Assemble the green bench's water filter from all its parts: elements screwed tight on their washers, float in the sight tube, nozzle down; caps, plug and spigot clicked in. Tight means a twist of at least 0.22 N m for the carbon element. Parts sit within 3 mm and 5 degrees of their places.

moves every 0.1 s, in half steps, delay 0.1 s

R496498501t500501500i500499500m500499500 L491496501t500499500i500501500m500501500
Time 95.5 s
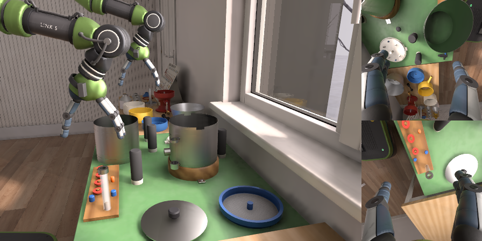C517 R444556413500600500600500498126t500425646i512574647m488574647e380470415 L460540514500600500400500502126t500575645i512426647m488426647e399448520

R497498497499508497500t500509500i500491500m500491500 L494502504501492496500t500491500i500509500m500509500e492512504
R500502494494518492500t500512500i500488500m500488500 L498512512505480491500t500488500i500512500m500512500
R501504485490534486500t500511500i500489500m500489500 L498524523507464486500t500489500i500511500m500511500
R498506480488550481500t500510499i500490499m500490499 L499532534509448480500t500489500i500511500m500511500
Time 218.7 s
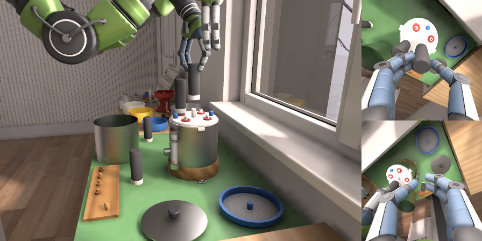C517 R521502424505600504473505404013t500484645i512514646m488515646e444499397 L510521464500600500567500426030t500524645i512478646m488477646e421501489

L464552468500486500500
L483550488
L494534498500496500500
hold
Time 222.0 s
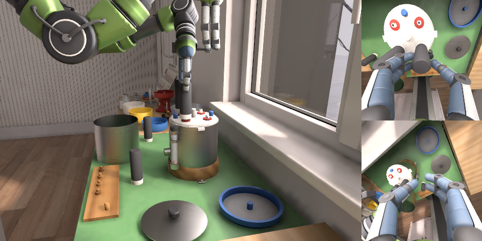C517 R521502424505600504473505404013t500484645i512514646m488515646e444498397 L505535458498600499503499400035t500527645i512476647m488475647e422500488

Li500492500
hold
hold
R497498501
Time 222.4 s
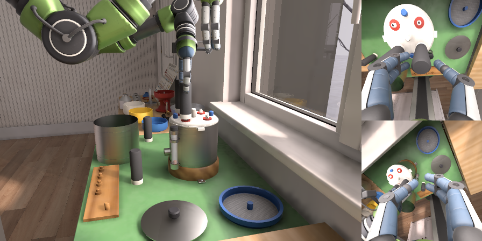C517 R521502424505600504473505404013t500484645i512514646m488515646e444498397 L505536458498600499503499400050t500534645i512467647m488467647e421500488

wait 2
L497486501
L497462501
L497428501500498500500
L497396501500494500500
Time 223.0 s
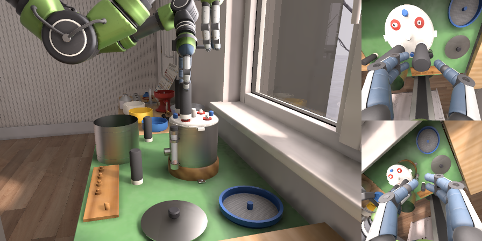C517 R521502424505600504473505404013t500484645i512514646m488515646e444498397 L505531458499600499503499400050t500534645i512467647m488467647e422500488

L485394512502488501500
L463418532502480501500
L443466554502476501500
L426516572500476500500
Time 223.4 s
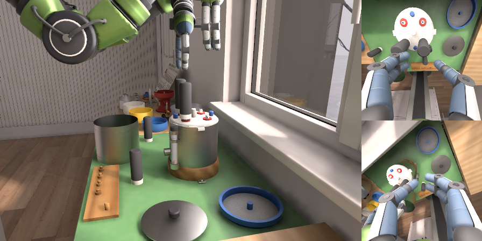C517 R521502424505600504473505404013t500484645i512514646m488515646e444498397 L501517462499600500512500401050t500534645i512467647m488467647e422500489

L418554582500476500500
L413574584500478500500
L415580585500478500500
L419582586500478500500
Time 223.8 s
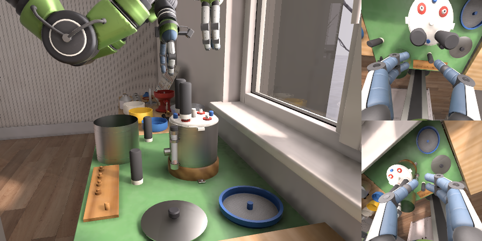C517 R521502424505600504473505404013t500484645i512514646m488515646e444498397 L490525473499600500523500403050t500534645i512467647m488467647e412509494

L425584588502478501500
L430584592502478501500
L435584596502476501500
L442584600500476500500
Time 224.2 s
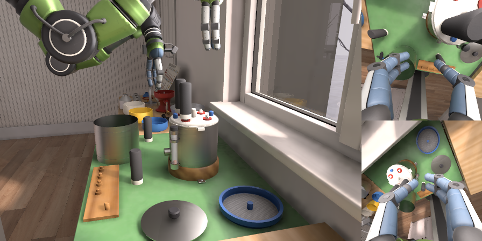C517 R521502424505600504473505404013t500484645i512514646m488515646e444498397 L478539488499600500535500406050t500534645i512467647m488467647e395518499

L448584605501476498500
L454584607503478499500
L462584609503478499500
L469584612502478501500
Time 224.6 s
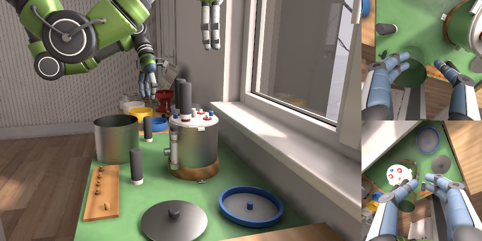C517 R521502424505600504473505404013t500484645i512514646m488515646e444498397 L470553504500600500547500412050t500534645i512467647m488467647e382522502

L475582614502478501500
L479582615503478499500
L480578612503478499500
L480574605503478499500
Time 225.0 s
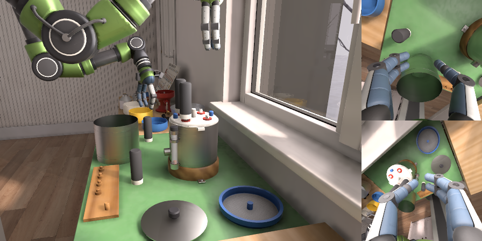C517 R521502424505600504473505404013t500484645i512514646m488515646e444498397 L466566523499600500558500418050t500534645i512467647m488467647e377523504

L483564591503482499500
L486550571503486499500
L490532547
L493516525500494500500
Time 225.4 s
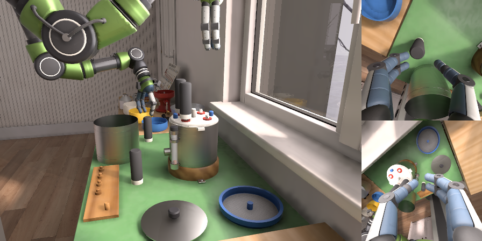C517 R521502424505600503473505404013t500484645i512514646m488515646e444498397 L463577538500600500566500425050t500534645i512467647m488467647e377523508

hold
hold
hold
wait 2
L501500498
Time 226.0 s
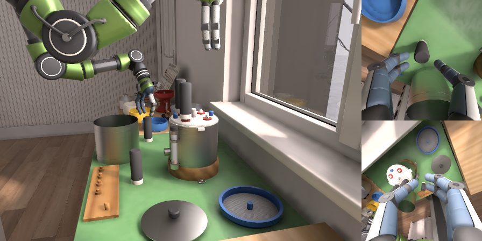C517 R521502424505600503473505404013t500484645i512514646m488515646e444498397 L463578539500600500567500426050t500534645i512467647m488467647e377523508

hold
hold
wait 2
R483516505t500491500i500510500m500509500 L500516500t500495500i500505500m500505500
R469536510t500483500i500518500m500517500 L502532501500502500500
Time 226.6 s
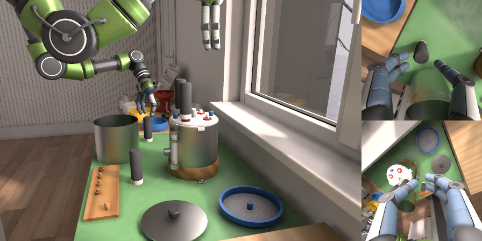C517 R521502424505600503473505404014t500484645i512514646m488515646e444498397 L463578539500600500567500426050t500534645i512467647m488467647e377522508

R448564520499498502500t500483500i500518500m500517500 L502544501t500495500i500505500m500505500
R436582526 L502544501t500495500i500506500m500505500
R424596531t500495500 L500530500t500495500i500506500m500505500
R417604530499498502500 L498516499501500498500t500495500i500506500m500505500
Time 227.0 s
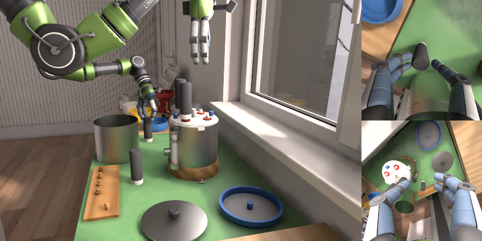C517 R514512427504600503474504404049t500467645i512533646m488532646e437504397 L464585539499600500566500425037t500527645i512474647m488473647e378522509

R415606532 Lt500496500i500506500m500505500
R415608532499498502500 Lt500499500i500502500m500502500
R417608532 L499500497t500494498i500505498m500505498
R417608532497498503500 Lt500489496i500509497m500508497
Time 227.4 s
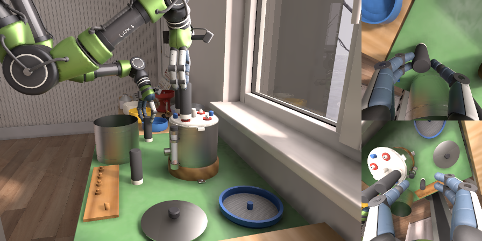C517 R499532433503600503475503403051t500466645i512534646m488533646e418516397 L464586539500600500566500425032t500525645i512477647m488476647e378522509

R417608532 Lt500487496i500510497m500510497
R417608532 L500494500i500510497
R417608532499500502500 L500472500
R414608534499498502500 L506446496
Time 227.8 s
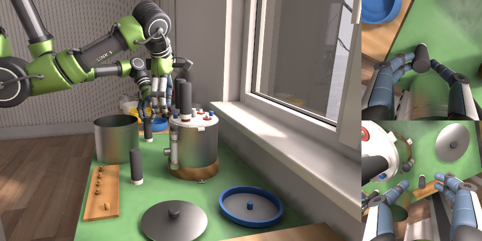C517 R487547438502600501476502403051t500466645i512534646m488533646e406521397 L464586539500600500566500425030t500524645i512478647m488476646e378522509

R415606532 L529424483
R415606532499498502500 L561412466
R420602529 L586410454
R429594528499498502500 L601412446
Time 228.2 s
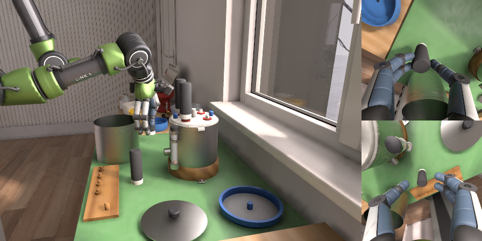C517 R474565443501600501476501403051t500466645i512534646m488533646e392524394 L469575537500600500566500425030t500524645i512478647m488476646e380522509

R442576520 L605414441
R457556515 L606414440
R471532509 L602414434
L595412427
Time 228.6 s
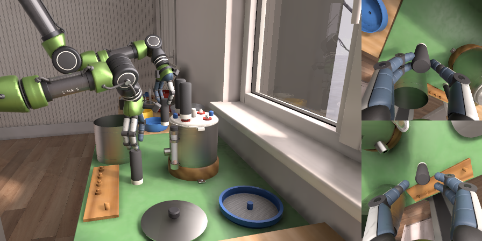C517 R465577447500600500477500403051t500466645i512534646m488533646e384525391 L487561528500600501566501425030t500524645i512478647m488476646e393518511

L590412419
L584410413
L575412406
L567412400
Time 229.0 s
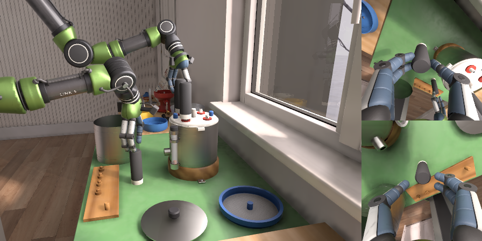C517 R464578447500600500477500403051t500466645i512534646m488533646e383525391 L503546513500600501566501425030t500524645i512478647m488476646e409510508

L558412393
L551412391
L546414387
L543420388
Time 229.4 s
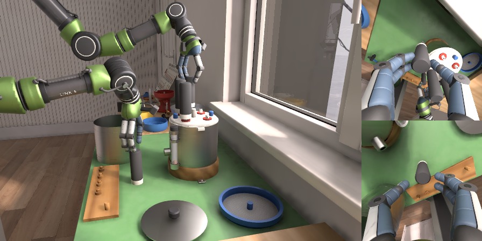C517 R464578447500600500477500403051t500466645i512534646m488533646e383525390 L511534499500600501566501425030t500524645i512478647m488476646e416505504

L539444395
L534474410
L521510440
L509530469
